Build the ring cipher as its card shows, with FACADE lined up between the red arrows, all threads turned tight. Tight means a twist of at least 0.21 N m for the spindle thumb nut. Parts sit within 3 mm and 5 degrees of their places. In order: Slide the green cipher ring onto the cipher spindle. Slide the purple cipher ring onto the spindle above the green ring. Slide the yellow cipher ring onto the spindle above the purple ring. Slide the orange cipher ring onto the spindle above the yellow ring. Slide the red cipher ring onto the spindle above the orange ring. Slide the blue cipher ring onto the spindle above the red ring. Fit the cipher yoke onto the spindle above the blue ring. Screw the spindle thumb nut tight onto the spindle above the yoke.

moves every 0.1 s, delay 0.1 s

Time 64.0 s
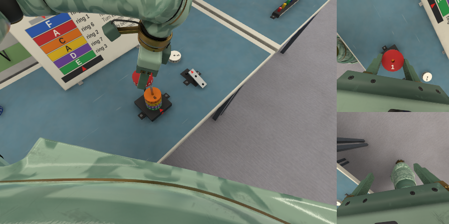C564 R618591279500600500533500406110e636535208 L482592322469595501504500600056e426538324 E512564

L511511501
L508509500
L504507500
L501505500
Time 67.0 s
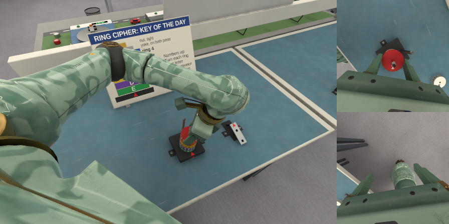C549 R626595224500600500493500400110e614539152 L522617316472595513543500590056e471560338 E536550

hold
hold
hold
hold
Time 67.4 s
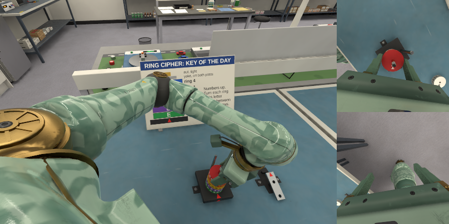C542 R622598197500600500473500404110e596542130 L539619309475595518560500580056e493562340 E547542

hold
hold
L499500500500500500514
hold
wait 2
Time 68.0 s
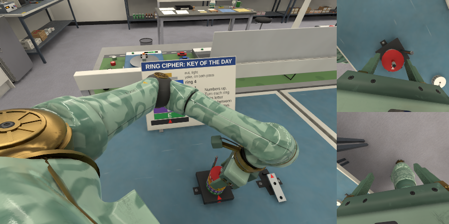C542 R622598197500600500473500404110e596542129 L539619309475595518560500580070e493563340 E548542

L500498499
L500488499
L500476500
L500464501
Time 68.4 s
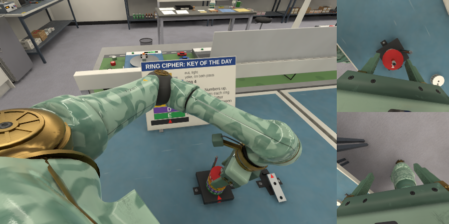C542 R622598197500600500473500404110e596542129 L539617308475595518560500580070e494561340 E548542

L498456502500499500500
L489461513500489500500e486468511
L478471526499478499500
L469481535499471498500
